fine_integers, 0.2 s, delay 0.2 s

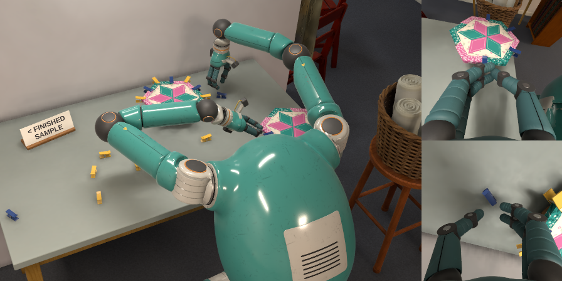R 668 -152 867, -1 0 -100, -41 91 1, 27, tips 0 -23 145, 12 22 146, -12 22 147. L 316 -115 918, -6 -81 -58, -99 -1 12, 0, tips 0 6 144, 12 -2 146, -12 -2 146. Base. Camera -897 738 2182, 65 -36 -67, -45 -89 5
66811,-15208,86696,6619,-30631,-78,2731,0,-2254,14517,1152,2187,14612,-1151,2187,14666,31568,-11515,91799,16738,-15593,7372,0,0,623,14450,1151,-249,14619,-1152,-250,14599,0,0,0

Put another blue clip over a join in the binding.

66767,-15259,85061,6635,-30651,-80,2761,0,-2279,14504,1152,2223,14621,-1151,2183,14628,31560,-11507,91810,16736,-15594,7375,0,0,494,14367,1152,-166,14603,-1152,-207,14561,-12,-7,0
